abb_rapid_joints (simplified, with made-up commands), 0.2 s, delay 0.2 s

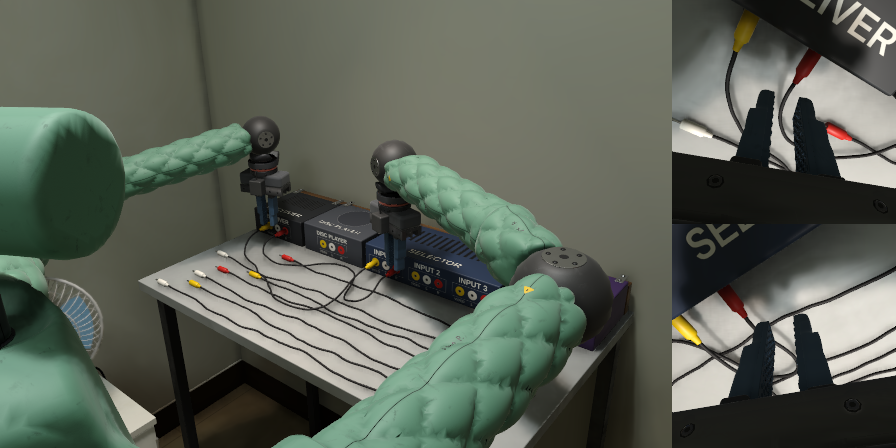R joints 93 -1 -88 71 -88 92 -98, 804 279 858, 0 0 -100, -16 -99 0, 17. L joints 78 73 -70 90 86 -99 41, 751 657 854, 0 0 -100, 43 -90 0, 17. Torso joints 472. Base. Camera 17 -521 1431, 57 72 -40, 77 -64 -5
T_ROB_R: MoveAbsJ [92.9,-1.5,-88.1,71.0,-88.3,92.3,-98.3], v10, fine, tool0;
T_ROB_R: g_MoveTo 16.7;
T_ROB_L: MoveAbsJ [78.4,73.4,-69.7,90.4,86.1,-98.7,41.4], v10, fine, tool0;
T_ROB_L: g_MoveTo 16.7;
Set_torso [472.4];
Set_base [0.0,0.0,0.0];

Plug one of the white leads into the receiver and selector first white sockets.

T_ROB_R: MoveAbsJ [93.5,4.7,-88.4,79.2,-87.0,92.0,-78.2], v200, fine, tool0;
T_ROB_L: MoveAbsJ [77.6,76.7,-68.7,93.4,87.0,-99.0,58.8], v100, fine, tool0;
Set_torso [474.4];
